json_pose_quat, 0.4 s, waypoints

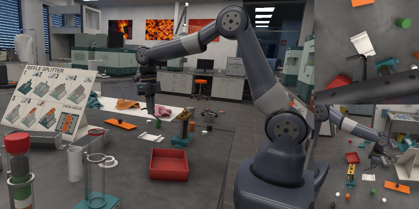R 539 9 115, -15 0 -99, -5 -100 1, 5. Base. Camera 126 781 341, 44 -87 -22, -89 -46 5
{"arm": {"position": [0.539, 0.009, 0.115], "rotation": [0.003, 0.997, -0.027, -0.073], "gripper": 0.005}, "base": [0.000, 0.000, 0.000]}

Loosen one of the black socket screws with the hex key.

{"arm": {"position": [0.498, 0.014, 0.164], "rotation": [0.022, 0.981, -0.108, 0.159], "gripper": 0.000}}
